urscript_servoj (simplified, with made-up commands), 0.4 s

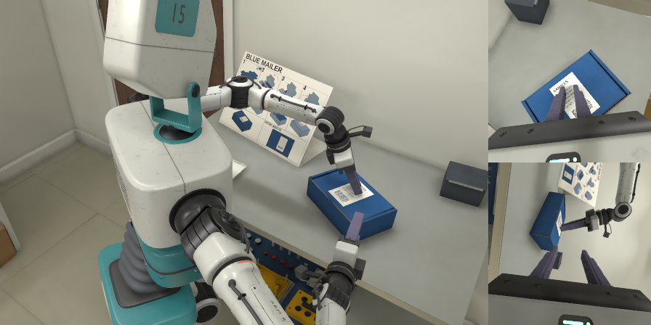R joints 42 85 -82 129 -93 -23 64, 455 -182 155, 75 65 -10, 6 8 99, 60. L joints 82 16 -84 79 67 -71 35, 604 0 93, 38 -20 -90, -48 -88 0, 20. Torso joints 313. Base. Camera -129 -754 951, 34 72 -61, 91 -42 1
right: servoj([0.7370, 1.4758, -1.4271, 2.2569, -1.6168, -0.4040, 1.1136])
right: rq_move(136)
left: servoj([1.4333, 0.2851, -1.4701, 1.3807, 1.1747, -1.2411, 0.6184])
left: rq_move(214)
set_torso([0.313])
set_base([0.000, 0.000, 0.0000])

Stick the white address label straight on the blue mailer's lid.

right: servoj([0.8326, 1.5321, -1.4385, 2.1082, -2.4282, -0.4380, 1.9838])
left: servoj([1.4391, 0.2885, -1.4639, 1.3966, 1.1819, -1.2570, 0.6260])
left: rq_move(215)
set_base([0.000, 0.000, -0.0001])
